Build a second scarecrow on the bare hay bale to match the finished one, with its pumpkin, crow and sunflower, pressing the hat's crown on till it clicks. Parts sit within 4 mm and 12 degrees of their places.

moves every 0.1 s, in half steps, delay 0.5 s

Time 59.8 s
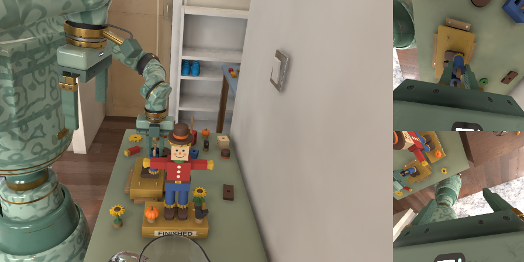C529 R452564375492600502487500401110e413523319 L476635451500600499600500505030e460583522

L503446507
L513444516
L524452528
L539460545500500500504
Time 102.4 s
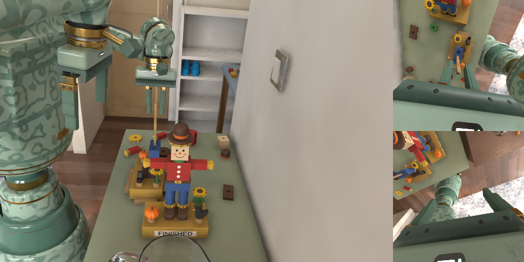C529 R452564375492600502487500401110e413523319 L477596447501599486400500495026e466571519

L511446506500496500500e510458500
L527458501500494500500
L546474495498490500507
L565490490494482499500
L584498482491474498510
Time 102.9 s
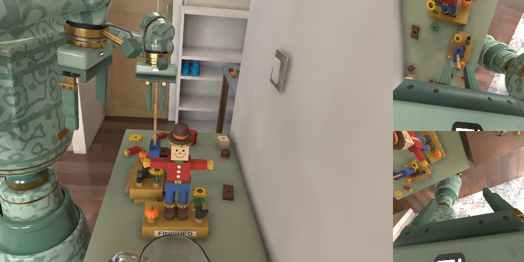C529 R452564375492600502487500401110e413523319 L477591447501599486400500495026e468566520

L602502479489466496500
L610510477487458494511e499530451
L610520479486454492500e496538446
L598536481486454492510e491540453
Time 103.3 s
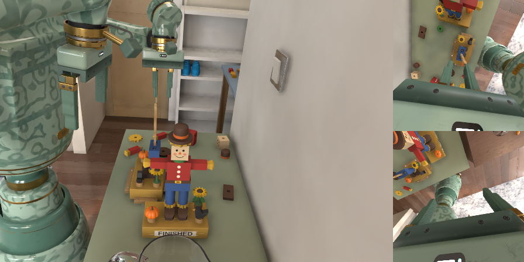C529 R452564375492600502487500401110e413523319 L483582448501599485400500491033e469559519

L584552484488454490500
L567570487488454488512
L551586492487452486500
L536596495489450486508
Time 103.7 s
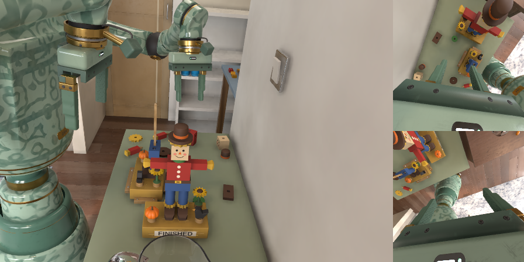C529 R452564375492600501487500401110e413523319 L504583444507597479406499466054e470563511

L522602498491450485500
L512606500491452485500
L508608500491452485500
L508612500493454485500
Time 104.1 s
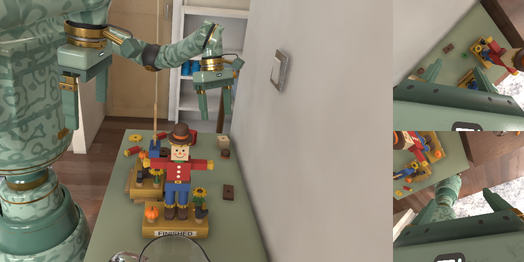C529 R452564375492600501487500401110e413523319 L523594440519595475423499436076e467572502

L508614500495458485500
L510610500495464487500
L514602499498472488500
L516582499499480492500
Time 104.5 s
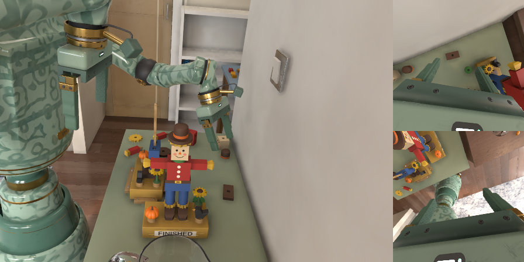C529 R452564375492600502487500401110e413523319 L528617440537591479451500413084e461585502

L514554497
L508528499
L502512500
hold
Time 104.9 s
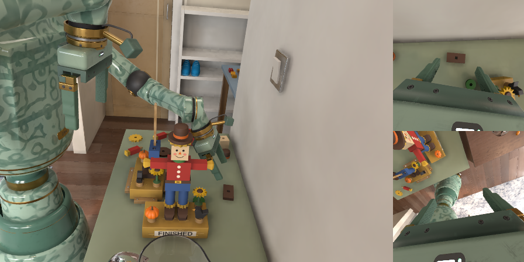C529 R452564375492600502487500401110e413523319 L531644440551585492484500401084e454595496

hold
hold
L508510499
L516520499500498498500
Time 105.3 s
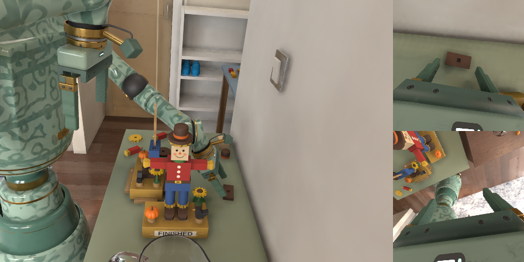C529 R452564375492600502487500401110e413523319 L534654440554584495490500400084e453594492

L516520499
L510516498500500500475
L506508499
L502500500
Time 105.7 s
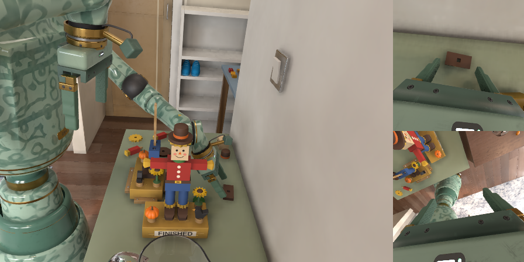C529 R452564375492600502487500401110e413523319 L534655440554584494490500400084e453594492

hold
L498498502
L498484500500500500493
L498466500500502500504
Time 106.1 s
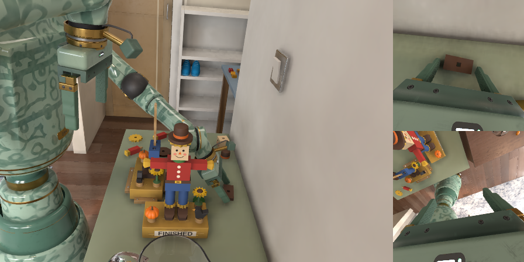C529 R452564375492600502487500401110e413523319 L537659440554584495491500400070e454591486

L495440505
L490416512
L482394522500498500500
L475382529500496500500
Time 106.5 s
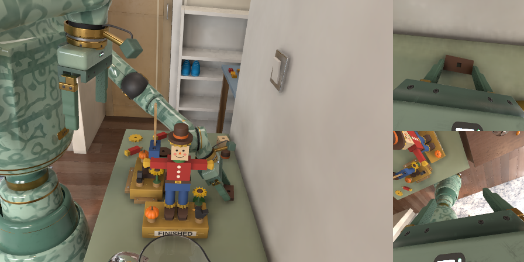C529 R452564375492600502487500401110e413523319 L537658440554584495491500400065e454591487

L473376532500494500500
L475374531500494502500
L475374531502494502500
L475374531502494502500
